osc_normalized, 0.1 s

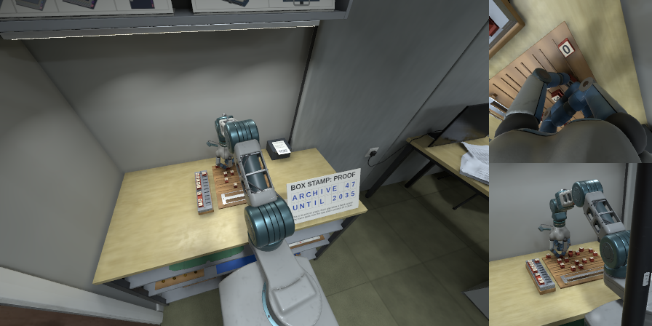R 711 69 34, 0 0 -100, 23 -97 0, 13, tips 0 -16 157, -23 0 97, 0 17 158, 15 0 128. Base. Camera 19 143 753, 68 -17 -71, -24 -97 0

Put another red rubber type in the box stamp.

[0.000, 0.000, 0.000, 0.000, 0.000, 0.000, 0.99, 0.000, 0.000, 0.000, 0.000, 0.000, 0.000, 0.000, 0.000, 0.000, 0.000, 0.000, 0.000, 0.000, 0.000, 0.000]
